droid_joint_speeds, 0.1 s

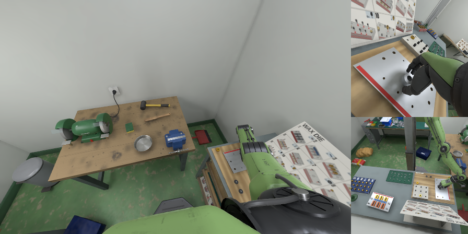R joints 33 30 21 -88 136, 352 -527 37, -2 0 -100, -94 -33 2, 44, tips 15 17 124, 24 76 125, 6 76 125, -10 40 66. Torso joints 924. Base. Camera 126 -12 825, 63 -10 -77, -15 -99 0

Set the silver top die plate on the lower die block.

[0.04, 0.00, -0.09, 0.07, -0.01, 0.54, 0.000, 0.000, 0.000, 0.000, 0.000, 0.000, 0.000, 0.000, 0.000, 0.000, 0.000, 0.000, 0.000, 0.000, 0.000, 0.00]
